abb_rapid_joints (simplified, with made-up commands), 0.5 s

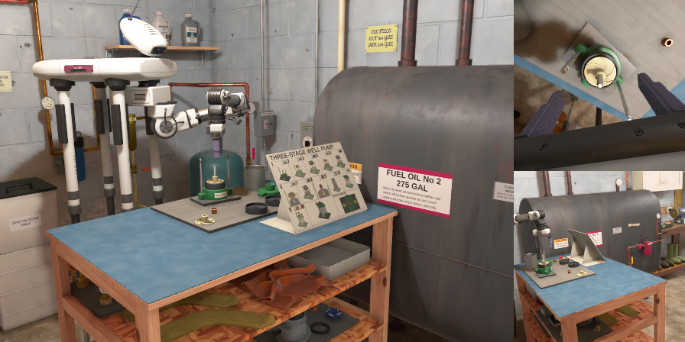R joints -35 101 72 126 70 98 74, 552 -183 210, 0 1 -100, 19 -98 -1, 101. Torso joints 674. Base. Camera 1122 -1962 542, -22 95 -21, 97 22 -1
MoveAbsJ [-34.8,101.1,72.1,126.2,70.2,97.8,74.5], v10, fine, tool0;
g_MoveTo 100.5;
Set_torso [674.3];
Set_base [0.0,0.0,0.0];

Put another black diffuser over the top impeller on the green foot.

MoveAbsJ [-31.6,98.8,77.7,109.4,77.4,98.7,107.8], v300, fine, tool0;
